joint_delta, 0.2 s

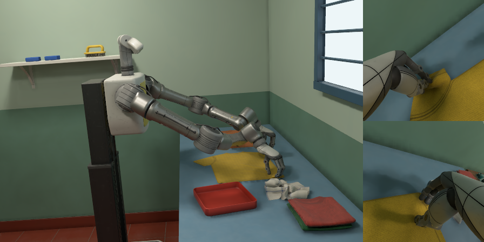R joints 56 26 -71 76 25 -90 109, 744 -149 818, 3 -3 -100, 71 -71 4, 37, tips 14 24 134, 25 77 135, 7 77 135, -11 77 132. L joints 57 33 -67 77 33 -60 65, 786 137 844, 0 0 -100, -100 1 0, 0, tips 20 -57 130, 29 -61 137, 5 -45 129, -11 -52 132. Torso joints 754. Base. Camera 313 -1794 1482, 0 98 -22, 100 -1 -7

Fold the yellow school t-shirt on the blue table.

R497498496500494499505463t504535488i498483495m499490497r500497500 L500500500501500499500500t503470480i490531484m500500500r500500500 B500500500
